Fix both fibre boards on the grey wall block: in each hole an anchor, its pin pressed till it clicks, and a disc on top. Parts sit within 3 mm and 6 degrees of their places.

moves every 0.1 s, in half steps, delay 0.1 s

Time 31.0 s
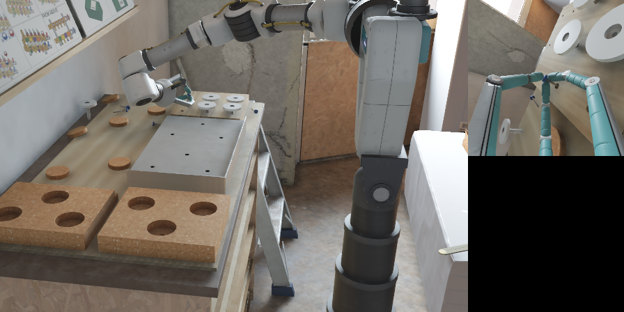C525 R465658695541534585488594468008t500488700i508506699m492505700e510581635

Rt500492500i508504500m491505500
hold
hold
Ri502501500m499501500
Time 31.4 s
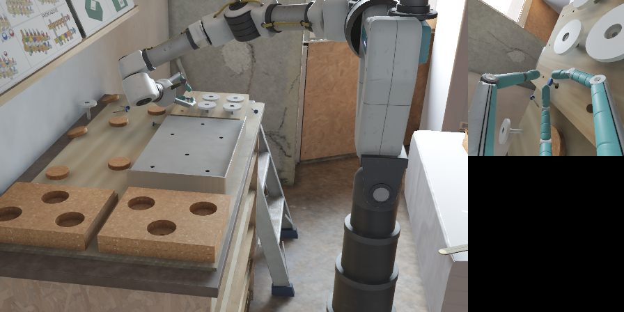C525 R465658695541534585488594468023t500481700i515509699m485508699e510581635

hold
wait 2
R504478491489496494500
R507458479476490487500m501500500
R511438468460482477500t500505498i495497498m506497498
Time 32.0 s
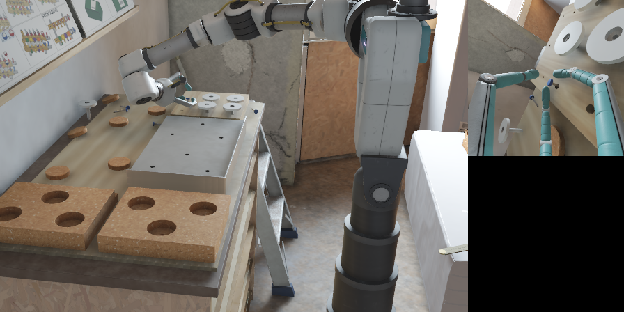C525 R465656695540536584490593465028t500479700i518510699m482510700e511581636

R515432458449476470500t500501500i499499500m501500500
R517430452442470465500t500503499i496498499m504497499
R517430451440464464500t500498501i502501501m497501501
R517430451442460467500
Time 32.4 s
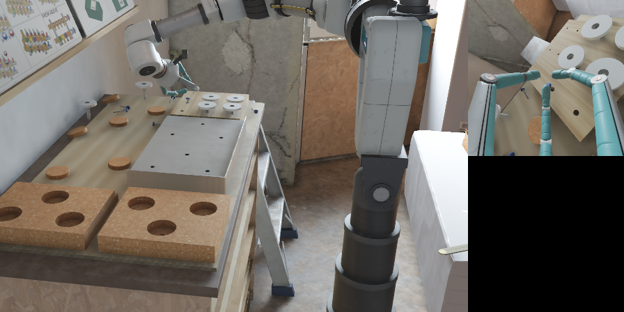C525 R466648689536552577510580441023t500482699i515509699m485509699e520569645

R517432452441458471500
R511440451442456473500
R504452454444452473500
R494470454446448478500
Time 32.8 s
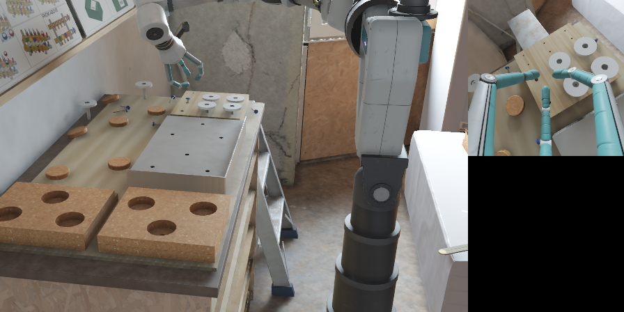C525 R468637678528574561544547423026t500481699i517510699m483509699e531560653

R485486458447446480500
R474506459448444484500
R464522461452442487500
R455538461453438492500
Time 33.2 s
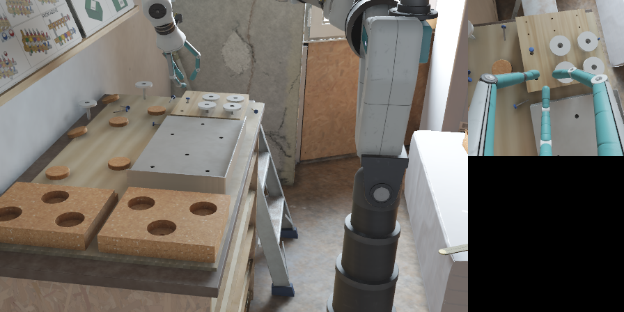C525 R464636670520588543572516433026t500481699i517510699m483509699e537559655

R451546461454436496500
R451550463455436500500e492522498
R451552463456434503500
R449552464457434507500
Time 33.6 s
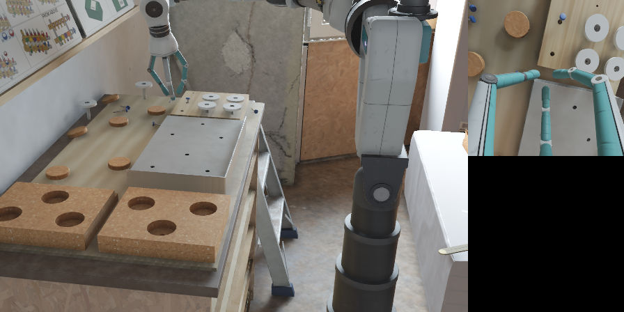C525 R456644663512596525591500459026t500481699i517510699m483509699e536562655

R450554468461436510500
R456556484471452510500
R469556501482470508500
R482538506
